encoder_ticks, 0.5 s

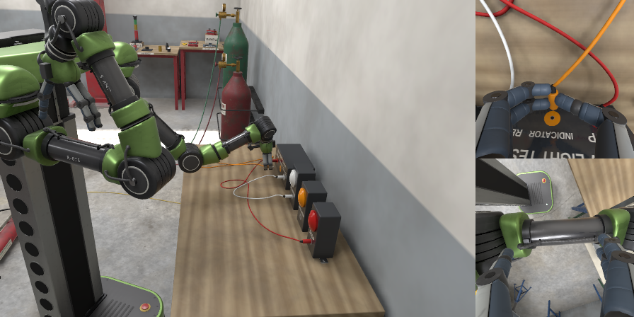R joints 2 80 129 1 110 -1, 252 -228 1309, 0 0 -100, 100 0 0, 126, tips 0 -75 146, 12 74 147, -12 74 147. L joints 34 33 83 -34 -96 -112, 560 601 841, 15 0 -99, -31 95 -5, 4, tips 0 8 125, 12 -12 130, -12 -13 130. Torso joints 501. Base. Camera 867 -851 1614, -27 85 -44, 95 32 5
2068,2962,3521,2062,3303,2038,126,0,-75,146,12,74,147,-12,74,147,2434,2424,2994,1664,958,773,4,0,8,125,12,-12,130,-12,-13,130,501,0,0,2048

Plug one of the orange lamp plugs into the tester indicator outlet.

2069,2962,3522,2062,3302,2037,126,0,-75,146,12,74,147,-12,74,147,2426,2445,2943,1664,984,792,0,0,-9,112,12,5,119,-12,7,118,501,0,0,2048
